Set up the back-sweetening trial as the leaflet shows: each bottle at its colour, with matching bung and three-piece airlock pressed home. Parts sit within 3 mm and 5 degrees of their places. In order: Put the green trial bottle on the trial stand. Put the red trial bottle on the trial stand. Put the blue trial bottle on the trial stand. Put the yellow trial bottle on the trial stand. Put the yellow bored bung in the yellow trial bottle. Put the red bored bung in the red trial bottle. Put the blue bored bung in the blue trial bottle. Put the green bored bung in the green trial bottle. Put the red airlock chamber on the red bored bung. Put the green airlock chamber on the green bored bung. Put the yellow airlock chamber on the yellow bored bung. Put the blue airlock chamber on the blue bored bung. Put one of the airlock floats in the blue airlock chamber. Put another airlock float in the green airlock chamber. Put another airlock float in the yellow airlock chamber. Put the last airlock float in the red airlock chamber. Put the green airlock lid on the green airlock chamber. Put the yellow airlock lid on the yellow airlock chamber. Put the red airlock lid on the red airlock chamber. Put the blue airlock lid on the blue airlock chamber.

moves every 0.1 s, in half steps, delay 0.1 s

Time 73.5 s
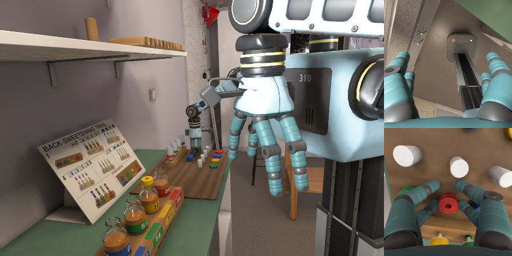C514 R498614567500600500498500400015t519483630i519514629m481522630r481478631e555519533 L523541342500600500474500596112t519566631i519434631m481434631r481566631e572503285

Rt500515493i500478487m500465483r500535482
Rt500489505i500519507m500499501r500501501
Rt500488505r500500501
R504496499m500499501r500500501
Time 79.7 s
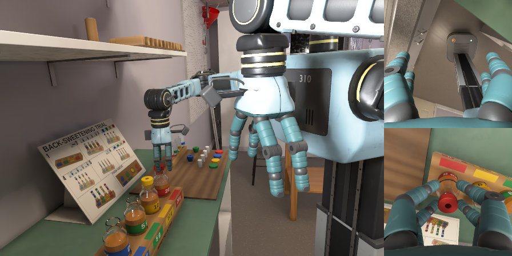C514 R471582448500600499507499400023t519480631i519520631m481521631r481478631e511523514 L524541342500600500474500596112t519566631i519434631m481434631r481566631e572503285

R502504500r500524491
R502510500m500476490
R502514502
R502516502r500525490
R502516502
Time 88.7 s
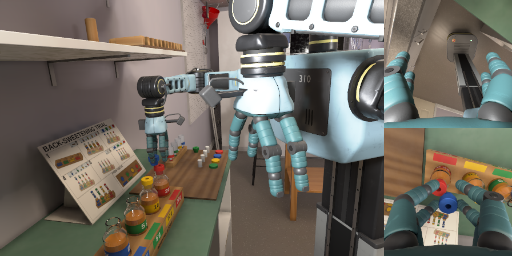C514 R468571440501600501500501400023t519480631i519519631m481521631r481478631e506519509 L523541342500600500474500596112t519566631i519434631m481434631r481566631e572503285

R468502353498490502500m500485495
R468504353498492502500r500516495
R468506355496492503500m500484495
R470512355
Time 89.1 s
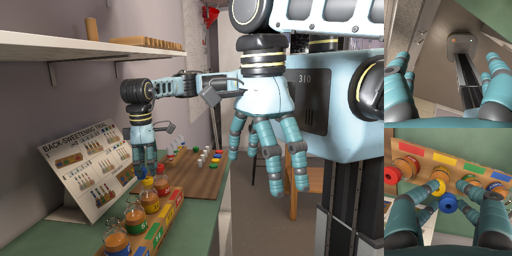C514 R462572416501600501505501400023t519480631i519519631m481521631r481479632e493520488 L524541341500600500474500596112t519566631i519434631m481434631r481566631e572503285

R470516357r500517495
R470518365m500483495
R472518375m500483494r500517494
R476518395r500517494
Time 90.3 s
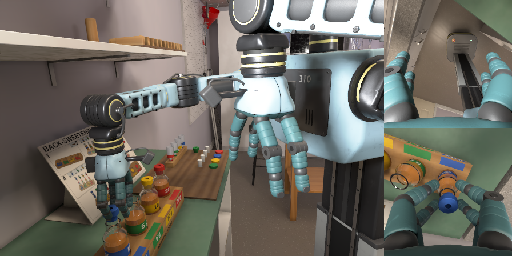C514 R454577378500600500507500400023t519480631i519519631m481522632r481478632e492521444 L524541341500600500474500596112t519566631i519434631m481434631r481566631e572503285

R503500504500500502500m500479492
R503504506r500521492
R503506506502500502500
R503510504m500478492r500522492
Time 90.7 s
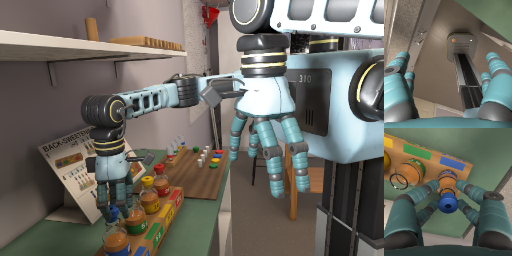C514 R454577378500600500507500400023t519480631i519519631m481522632r481478632e492522445 L524541341500600500474500596112t519566631i519434631m481434631r481566631e572503285

R503510504r500522491
R503512504m500478491
R503512504m500477491r500523491
R503512504
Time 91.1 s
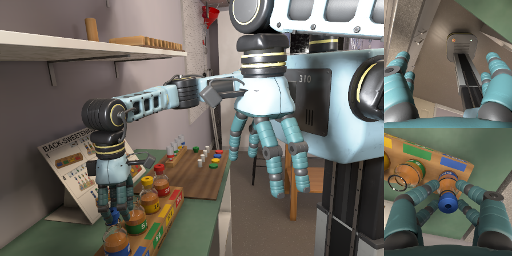C514 R454579378499600501507501400023t519480631i519519631m481522632r481478632e492522444 L524541341500600500474500596112t519566631i519434631m481434631r481566631e572503285

R503510504r500524491
R503510504m500476490r500524490
R502508502
Rr500525490
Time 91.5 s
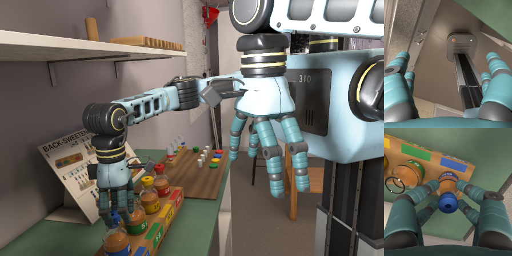C514 R454581378499600501507501400023t519480631i519519631m481522632r481478632e492523444 L524541341500600500474500596112t519566631i519434631m481434631r481566631e572503285

Rm500475490
R503500504
Rm500475489r500526489
hold
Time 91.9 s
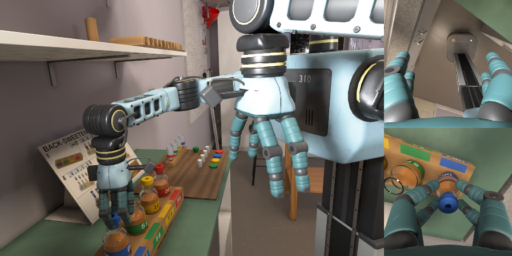C514 R454582378499600501507501400023t519480631i519519631m481522632r481478632e492524444 L524541341500600500474500596112t519566631i519434631m481434631r481566631e572503285

R501500504m500474489
R500504502r500527489
R502508502r500527488
R502514502
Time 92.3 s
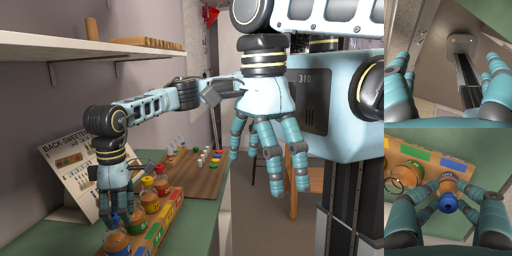C514 R454582378499600501507501400023t519480631i519519631m481521631r481478632e492524444 L524541341500600500474500596112t519566631i519434631m481434631r481566631e572503285

R503516504m500473488r500528488
R501516504
R500512502500500500500t500494500i500507500m500479490r500523490
R500504502t500482500i500519500m500492495r500511494
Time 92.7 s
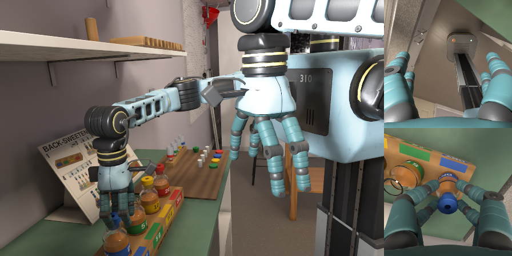C514 R454582378499600501507501400024t519480631i519519631m481521631r481478631e492524444 L524541341500600500474500596112t519566631i519434631m481434631r481566631e572503285

R500498502t500480500i500521500m500499497r500504496
R501494504m500502498r500501497
R503494504m500505500r500498499
Rm500507500r500495500
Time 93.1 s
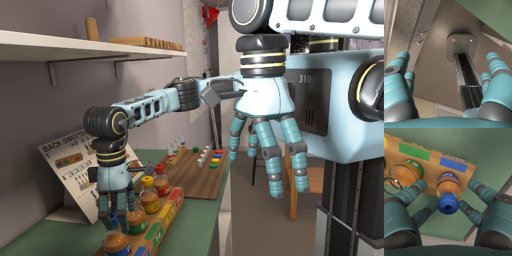C514 R453583378499600501506501400063t519460632i519539631m481524629r481477629e492524444 L523541341500600500474500596112t519566631i519434631m481434631r481566631e572503285

Ri500501500m500510501r500492501
Rm500513502r500490502
Rm500511502r500488502
Rm500508501r500490502
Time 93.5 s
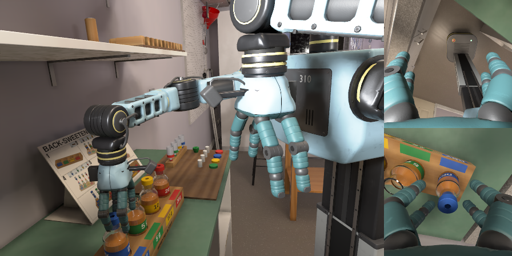C514 R454582378499600501506501400066t519459631i519541631m481535630r481468630e492524445 L524541341500600500474500596112t519566631i519434631m481434631r481566631e572503285

Rr500493501
hold
hold
hold
hold
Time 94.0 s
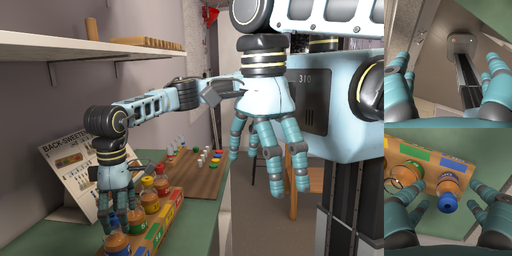C514 R454582378499600501506501400066t519459631i519541631m481541631r481460631e492524444 L524541341500600500474500596112t519566631i519434631m481434631r481566631e572503285

R503498506
hold
hold
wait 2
R503486504
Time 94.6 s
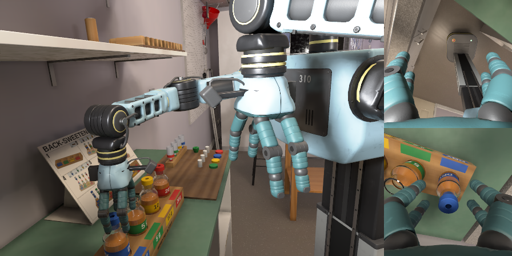C514 R454582378499600501506501400066t519459631i519541631m481541631r481460631e492524445 L524541341500600500474500596112t519566631i519434631m481434631r481566631e572503285

R503472507
R508462531
R516462560t500505500i500495500m500495500r500505500
R523468597t500510500
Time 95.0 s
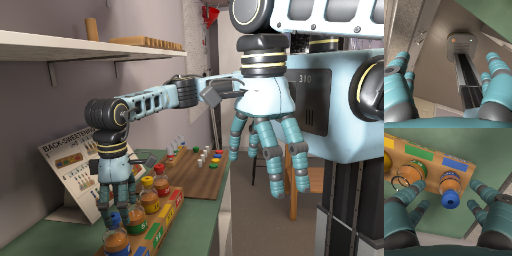C514 R454578380499600501507501400066t519459631i519541631m481541631r481460631e491522447 L524541341500600500474500596112t519566631i519434631m481434631r481566631e572503285

R530476623t500506500i500495500m500495500
R533484638t500505500i500495500m500495500r500505500
R536488644i500495500m500495500r500505500
R536492646t500503499e523496638
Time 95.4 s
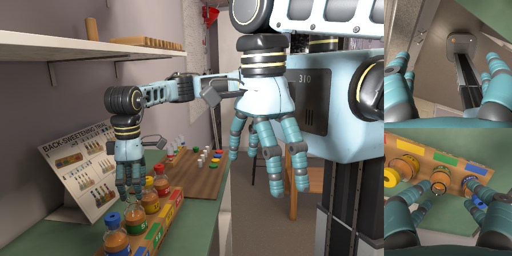C514 R459574399498600500507500400052t519467632i519535631m481535631r481465631e489521467 L524541341500600500474500596112t519566631i519434631m481434631r481566631e572503285

R538496645502502498500t500512497i500483497m500483497r500517497e534494634
R538498645t500504499i500494499m500494499r500506499e545494630
R538500645t500497500i500501500m500502500r500498500
R538500645502502498500t500494501i500507501
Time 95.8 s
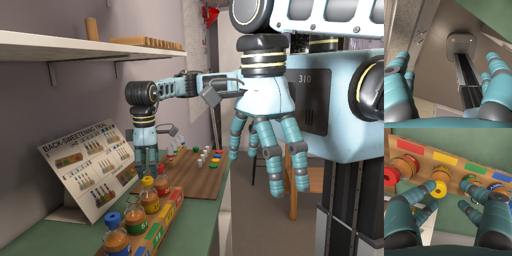C514 R464573422498600500506500400034t519474630i519525630m481525630r481475630e494520490 L524541341500600500474500596112t519566631i519434631m481434631r481566631e572503285

R536502646502504498500m500505501
R536502646
R538504643502504498500
R538508643502506498500
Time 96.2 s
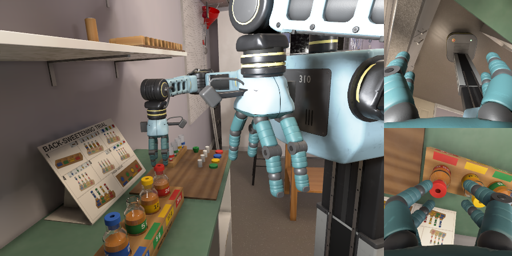C514 R470574446498600500504500400045t519469631i519531631m481531631r481469631e507520510 L524541342500600500474500596112t519566631i519434631m481434631r481566631e572503285

R538512643502508498500
R536518642502512498500
R538526641502516498500
R537532639502516498500
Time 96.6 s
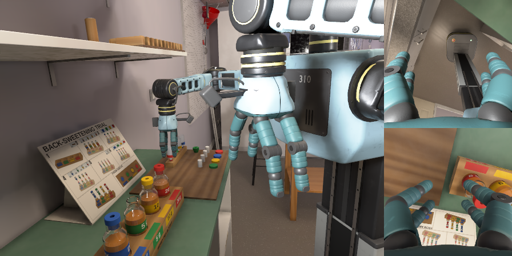C514 R475576469498600500499500400046t519469631i519531631m481531631r481469631e525519525 L524541342500600500474500596112t519566631i519434631m481434631r481566631e572503285

R537536639502516498500
R535536638502514498500
R535534638502512500500e595490518
R535534638502510500500e588490512
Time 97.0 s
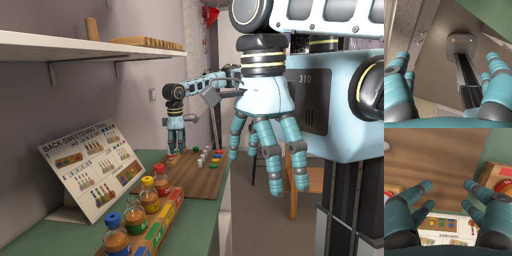C514 R481582491500600500491500400046t519469631i519531631m481531631r481469631e544517531 L524541342500600500474500596112t519566631i519434631m481434631r481566631e572503285

R537534638500510500500e583492506
R537532638500508500500e572492502
R537532638502508500500e557492499
R535532638502506500500e549496499
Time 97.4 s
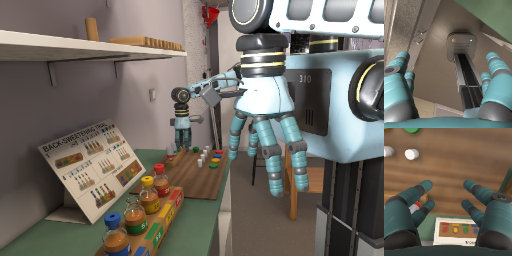C514 R486588514500600499486499401046t519469631i519531631m481531631r481469631e558516533 L524541342500600500474500596112t519566631i519434631m481434631r481566631e572503285

R534534636502506500500
R534534636
R534536636502504502500
R536538636502504502500e504508501
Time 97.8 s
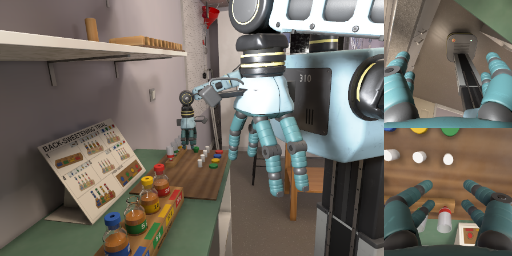C514 R492594537500600499483499401046t519469631i519531631m481531631r481469631e564515533 L524541342500600500474500596112t519566631i519434631m481434631r481566631e572503285

R536538636e494514501
R534538634502502500500
R534538632
R531536626
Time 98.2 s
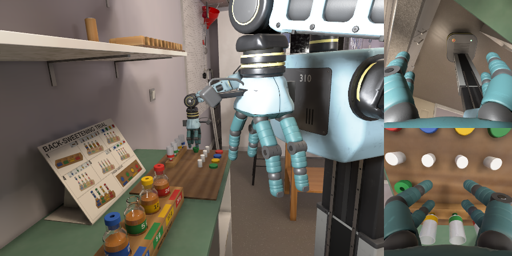C514 R497600559500600499481499402046t519469631i519531631m481531631r481469631e564517533 L524541342500600500474500596112t519566631i519434631m481434631r481566631e572503285

R529534617
R523528599
R519520578
R511510549
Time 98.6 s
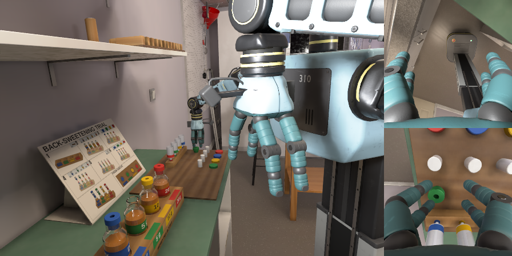C514 R502606578500600498481498402046t519469631i519531631m481531631r481469631e556519533 L523540342500600500474500596112t519566631i519434631m481434631r481566631e572503285

hold
hold
hold
hold
hold
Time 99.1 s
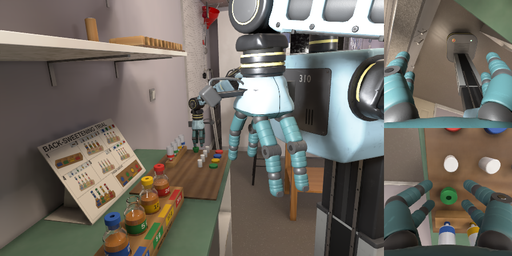C514 R503607582500600500481500402046t519469631i519531631m481531631r481469631e552521533 L524541342500600500474500596112t519566631i519434631m481434631r481566631e572503285

hold
R502498498
R501498494
hold
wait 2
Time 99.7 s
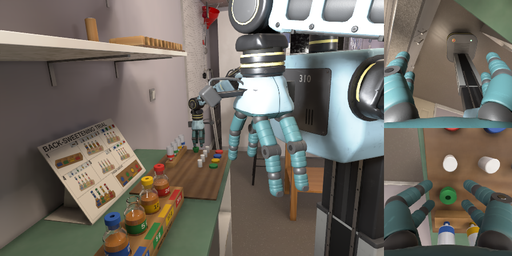C514 R502607582500600500481500402046t519469631i519531631m481531631r481469631e552521533 L523541342500600500474500596112t519566631i519434631m481434631r481566631e572503285

hold
R502516500
R500532500
R500536500
R500530500t500505500i500494500m500494500r500506500
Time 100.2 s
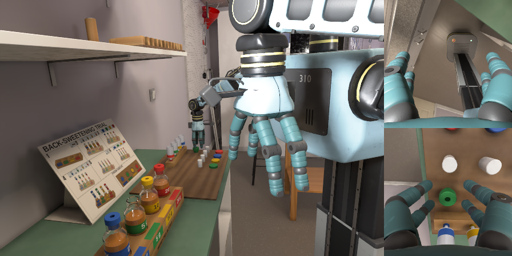C514 R502610582500600500481500402046t519469631i519531631m481531631r481469631e551521533 L524541342500600500474500596112t519566631i519434631m481434631r481566631e572503285

R502518500t500503500i500496500m500496500r500504500
R504510499t500513497i500480495m500481495r500520495
Rt500504500i500495500m500495500r500505500
Rt500503501i500497501m500502501r500499501
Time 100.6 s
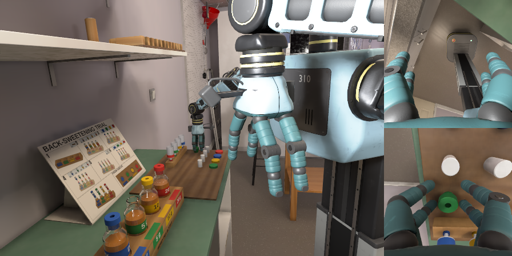C514 R502614582500600500481500402033t519475630i519524630m481524630r481476630e548522532 L523541342500600500474500596112t519566631i519434631m481434631r481566631e572503285

Rt500501502i500501502
Rt500507498i500488496m500487496r500514496
Rt500520492i500470486m500467487r500533486
Rt500527486i500461475m500457475r500543475
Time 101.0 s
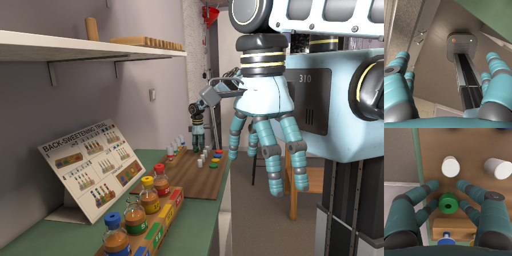C514 R502614582500600500481500402022t519480631i519518630m481524631r481477631e547522532 L523541342500600500474500596112t519566631i519434631m481434631r481566631e572503285

Rt500516492i500476485m500463481r500537480
Rt500488505i500519508m500499501r500501501
Rm500499501
R502496498i500518507e508504498
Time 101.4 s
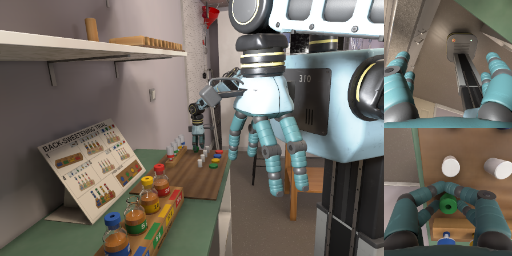C514 R502614582500600500481500402000t519490627i519503624m481521630r481480631e547522532 L524541342500600500474500596112t519566631i519434631m481434631r481566631e572503285

R502486498
R501476494500502500500m500495500r500504500
R498464470r500505499
R490456439t500501500i500499500m500494499
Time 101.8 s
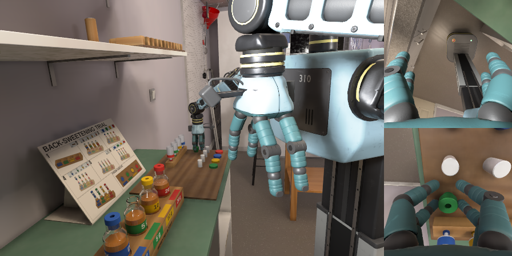C514 R502613582500600500481500402024t519480631i519520631m481523632r481477632e549522532 L523541342500600500474500596112t519566631i519434631m481434631r481566631e572503285

R482450408i500499500r500506498
R476446386m500493498r500507498
R473448373500498502500e553480500
R472450365m500492498r500508498e540484498 Le500500500
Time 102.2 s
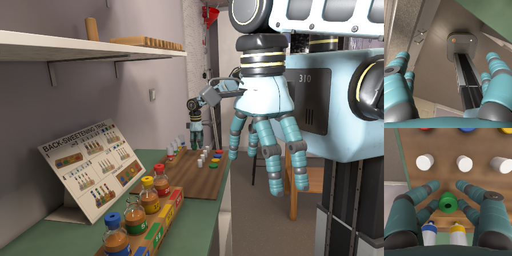C514 R500606569500600500480500402023t519481631i519519631m481523632r481477632e559518533 L524541342500600500474500596112t519566631i519434631m481434631r481566631e572503285

R471454361m500492497e530490498
R471456359498498500500m500491497r500509497
R471456359
R471456359498498498500m500491497r500510497
